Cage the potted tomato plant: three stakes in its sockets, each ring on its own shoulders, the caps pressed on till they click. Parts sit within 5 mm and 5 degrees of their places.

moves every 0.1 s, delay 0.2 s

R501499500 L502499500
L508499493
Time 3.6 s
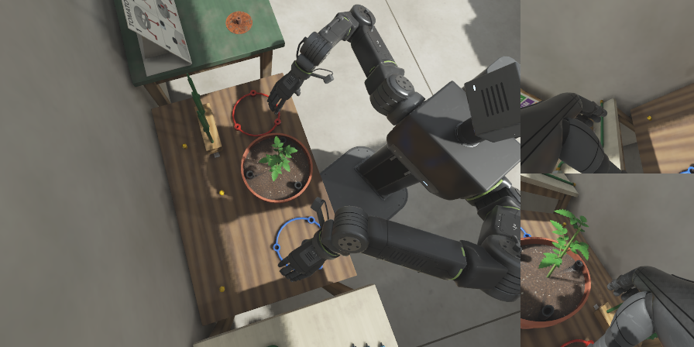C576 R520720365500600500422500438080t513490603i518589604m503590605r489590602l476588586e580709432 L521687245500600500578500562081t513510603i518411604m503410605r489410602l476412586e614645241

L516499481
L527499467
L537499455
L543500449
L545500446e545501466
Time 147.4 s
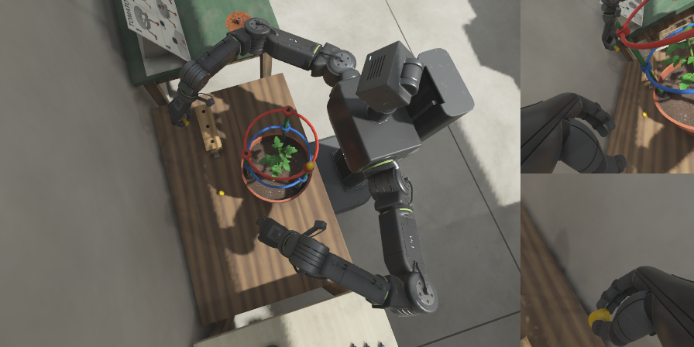C576 R432737358499600500422499438013t513527604i520551605m506554605r492536547l482535543e495716428 L507710261500600500584500445032t513483604i520438606m505439605r492466556l482467550e590691222

R539435497500494499500e516447505
R540435497500494499500e518448503
R540435497500494499500e520449501
R542436497500494499500e523450500
R546441497500493499500e527452500
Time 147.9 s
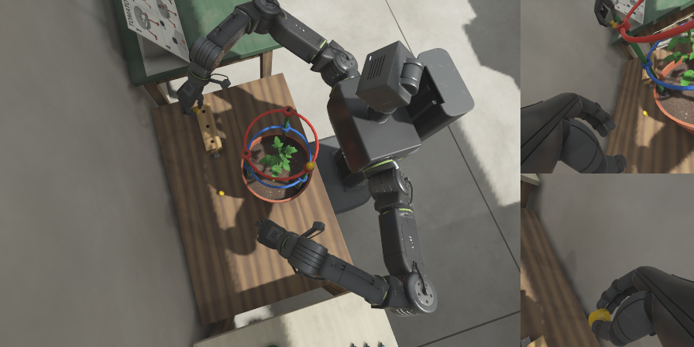C576 R448711356499600501427500432013t513527604i520551605m506554605r492536547l482535543e501695432 L506711261500600501584500446032t513483604i520438606m505439605r492466556l482467550e590692221

R552447496500493499500e531455502
R560458496500493499500e535459507
R566468495500494500500e537465510
R571481495500494500500e533476513
R573490494500494499500e527486514
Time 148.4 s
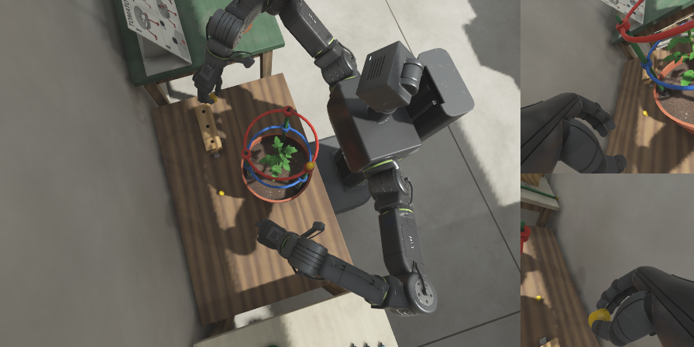C576 R467689355500600501433500425013t513527604i520551605m506554605r492536547l482535543e512676433 L506712261500600501584500446032t513483604i520438606m505439605r492466556l482467550e590692221

R574496494500494499500e522491513
R574499494500494499500e519493511
R575502494500494499500
R573505494500494499500
R563511495500494499500
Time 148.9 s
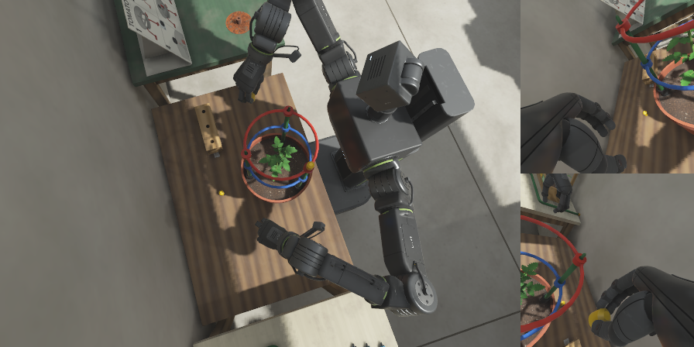C576 R495684352499600500439500420013t513527604i520551605m506554605r492536547l482535543e524669439 L506711261500600501584500446032t513483604i520438606m505439605r492466556l482467550e590692221

R549515497500495499500
R531513498
hold
L501499501
hold
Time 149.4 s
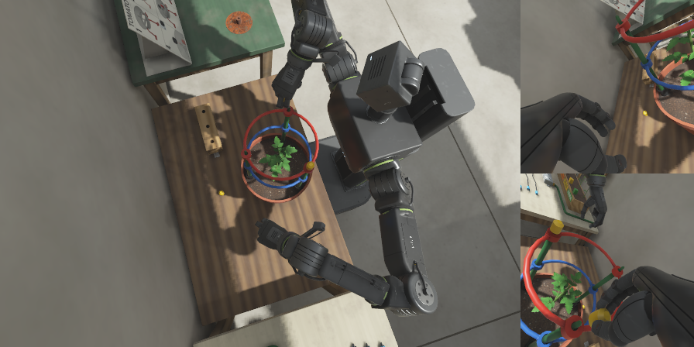C576 R518688350499600501445500416013t513527604i520551605m506554605r492536547l482535543e528668441 L506711261500600501584500446032t513483604i520438606m505439605r492466556l482467550e590692221

hold
hold
hold
R502506502
R503511502
R503515502
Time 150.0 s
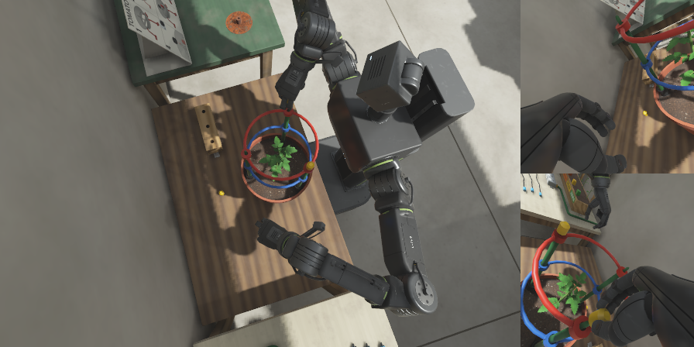C576 R520689350500600501446500416013t513527604i520551605m506554605r492536547l482535543e528668441 L506711261500600501584500446032t513483604i520438606m505439605r492466556l482467550e590692221

R502515501
R501511501
R501506501
hold
hold
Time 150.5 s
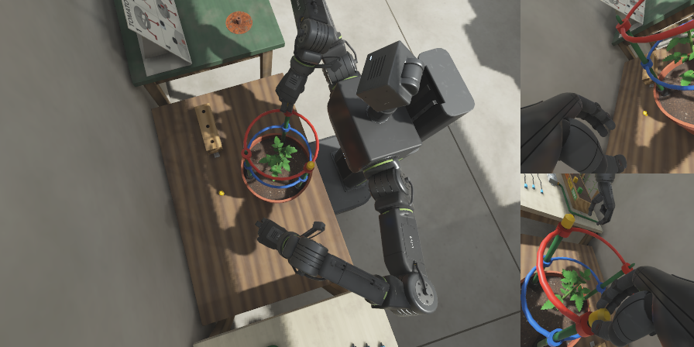C576 R520694350500600501446500416013t513527604i520551605m506554605r492536547l482535543e527669442 L506711261500600501584500446032t513483604i520438606m505439605r492466556l482467550e590692221

hold
R501504501t502520492i498491497m499490495
R500509501t503525489i498488496m499487494
R500513501t503526489
R500513501
R501512501
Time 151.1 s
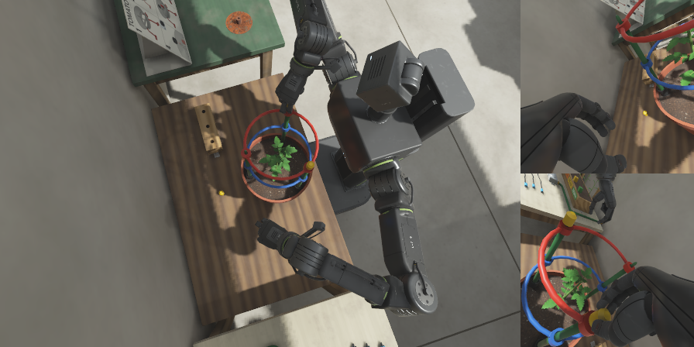C576 R520696350500600500446500416012t513527604i520551605m505554604r492536547l482535543e527670443 L506711261500600501584500446032t513483604i520438606m505439605r492466556l482467550e590692221

Rt503526489m500488496
R500505501
R500500501
R500495501
R500492501
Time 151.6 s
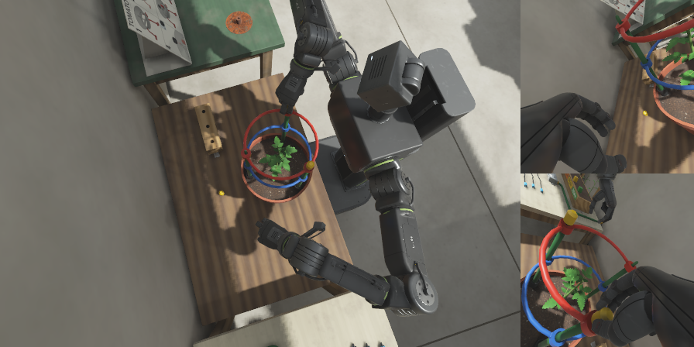C576 R520697350500600500445500416011t513528604i520549604m505554604r492536547l482535543e527671443 L507711261500600501584500446032t513483604i520438606m505439605r492466556l482467550e590692221

R501492501
Ri498489495m499486494
hold
hold
hold
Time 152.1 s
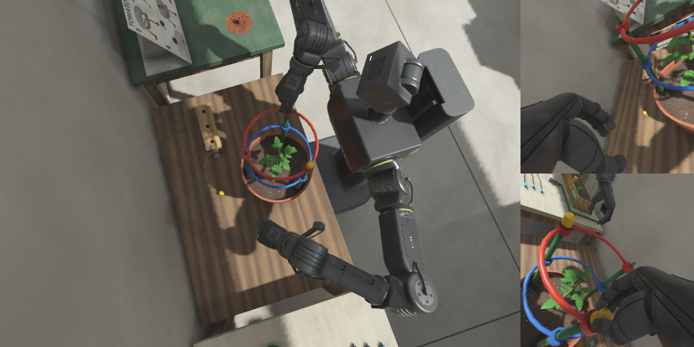C576 R520695350500600501446500416010t514528604i521549604m505554605r492536547l482535543e527670443 L506711261500600501584500446032t513483604i520438606m505439605r492466556l482467550e590692221

hold
R501502501e502499502
R501505501t501519492i498492497m500490496
R501506501t500507498i499497499m500496499
Rt500499500i500501500m500501500
R501502500t500499500i500501500
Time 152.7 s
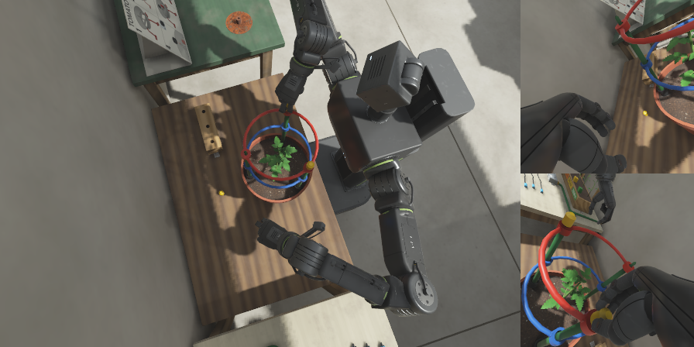C576 R520696350500600500446500416011t514528604i521549604m504554604r492536547l482535543e527670443 L506711261500600501584500446032t513483604i520438606m505439605r492466556l482467550e590692221

Rt500499500i500502500m500502500
Rt500499500i500502500m500502500
R501500501t500494500i500507500m500506500r500500501l500500501
Rt500491500i500509501m501508501r500499504l500499503
Rt499493500i499508501m501505501r500499503
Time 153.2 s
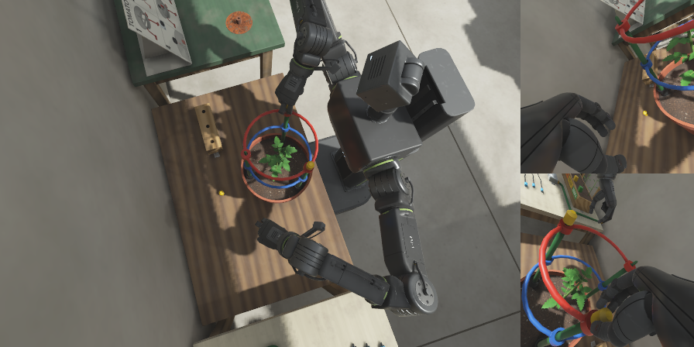C576 R520696350500600501446500416017t514525604i521552605m504557605r492536547l482535543e527670443 L506711261500600501584500446032t513483604i520438606m505439605r492466556l482467550e590692221

Rm501501500r500499505l501499504
Rt499500500i499501500m500497500
R500490500t500499500i500502500m500499500r500499504l500499503
R498476499499499500500r500500502l500499502
R486470490499498500500
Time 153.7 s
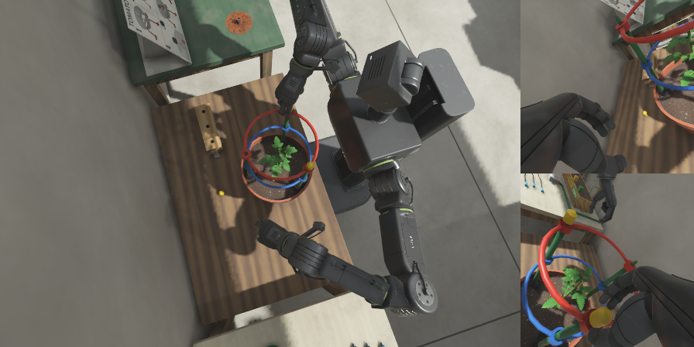C576 R520696350500600501446500416031t513518605i520561605m505562605r492534553l482533548e527670443 L506711261500600501584500446032t513483604i520438606m505439605r492466556l482467550e590692221

R469474479499496500500t500499500r500500501e487489476
R453484468500494500500e479489467
R444493462500493500500e474492463
R440498460500492501500e471496459
R440500460499492501500e470500457
